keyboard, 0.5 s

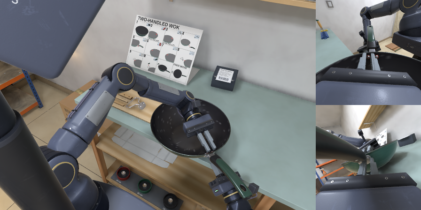R 203 681 466, -36 -27 89, 84 32 43, 10. L 193 657 495, 36 22 -90, -93 15 -34, 13. Base. Camera 746, 0 67 74, 100 0 0

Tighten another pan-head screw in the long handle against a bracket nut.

R> d4 f3 s7 i2 e2 l5 L> a9 r60 w23 k2 q1 j3
